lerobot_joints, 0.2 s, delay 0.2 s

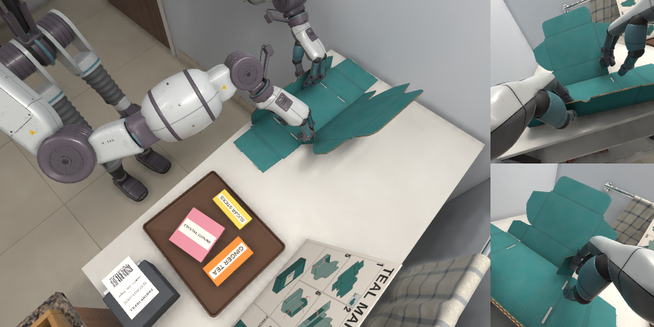R joints 62 5 -61 85 8 -74 70, 754 207 60, 10 21 -97, 99 -6 9, 40, tips 22 27 153, 30 88 155, 6 88 154. L joints 26 48 -10 99 56 -53 11, 683 395 38, 6 -26 -96, -99 9 -9, 0, tips 22 -57 150, 29 -72 153, 6 -77 153. Torso joints 514. Base. Camera 914 -289 820, -25 37 -89, 83 55 0
{"right_j1.pos": 62.2, "right_j2.pos": 5.4, "right_j3.pos": -61.2, "right_j4.pos": 84.9, "right_j5.pos": 7.6, "right_j6.pos": -74.4, "right_j7.pos": 69.8, "right_grip.pos": 34, "right_thumb_x.pos": 21.5, "right_thumb_y.pos": 27.3, "right_thumb_z.pos": 153.0, "right_index_x.pos": 30.0, "right_index_y.pos": 87.8, "right_index_z.pos": 154.6, "right_middle_x.pos": 6.1, "right_middle_y.pos": 87.7, "right_middle_z.pos": 154.4, "left_j1.pos": 25.8, "left_j2.pos": 47.6, "left_j3.pos": -9.5, "left_j4.pos": 99.4, "left_j5.pos": 56.3, "left_j6.pos": -53.4, "left_j7.pos": 10.7, "left_grip.pos": 0, "left_thumb_x.pos": 21.7, "left_thumb_y.pos": -57.0, "left_thumb_z.pos": 150.3, "left_index_x.pos": 29.2, "left_index_y.pos": -72.4, "left_index_z.pos": 153.4, "left_middle_x.pos": 6.0, "left_middle_y.pos": -77.5, "left_middle_z.pos": 153.1, "t1.pos": 514.4, "forward.pos": 0.0, "left.pos": 0.0, "turn_left.pos": 0.0}

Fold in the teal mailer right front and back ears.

{"right_j1.pos": 64.7, "right_j2.pos": 0.0, "right_j3.pos": -66.3, "right_j4.pos": 74.6, "right_j5.pos": -2.0, "right_j6.pos": -71.8, "right_j7.pos": 72.1, "right_grip.pos": 34, "right_thumb_x.pos": 21.5, "right_thumb_y.pos": 27.0, "right_thumb_z.pos": 153.2, "right_index_x.pos": 30.3, "right_index_y.pos": 88.1, "right_index_z.pos": 154.6, "right_middle_x.pos": 6.1, "right_middle_y.pos": 87.9, "right_middle_z.pos": 154.5, "left_j1.pos": 26.0, "left_j2.pos": 47.2, "left_j3.pos": -10.1, "left_j4.pos": 98.4, "left_j5.pos": 56.1, "left_j6.pos": -53.5, "left_j7.pos": 10.4, "left_grip.pos": 0, "left_thumb_x.pos": 25.9, "left_thumb_y.pos": -83.1, "left_thumb_z.pos": 136.8, "left_index_x.pos": 29.0, "left_index_y.pos": -51.4, "left_index_z.pos": 144.5, "left_middle_x.pos": 6.6, "left_middle_y.pos": -68.5, "left_middle_z.pos": 150.2, "t1.pos": 514.4, "forward.pos": -0.1, "left.pos": 0.0, "turn_left.pos": 0.0}
